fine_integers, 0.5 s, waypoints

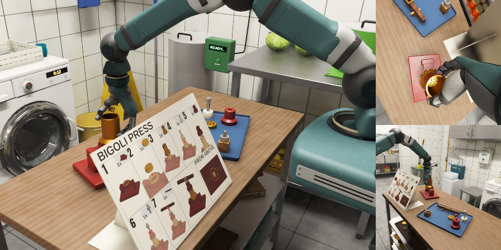R 668 217 155, 51 31 -80, -69 -41 -59, 64, tips 8 7 124, 23 86 125, 3 85 125. Base. Camera -86 809 617, 56 -70 -44, -78 -63 3
66786,21665,15530,-22238,12614,-4143,6361,817,677,12385,2322,8599,12517,348,8478,12522,0,0,0

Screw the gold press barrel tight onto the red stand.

66959,21291,16047,-22198,12504,-4206,6298,830,570,12394,2324,8673,12524,365,8567,12527,7,0,-3
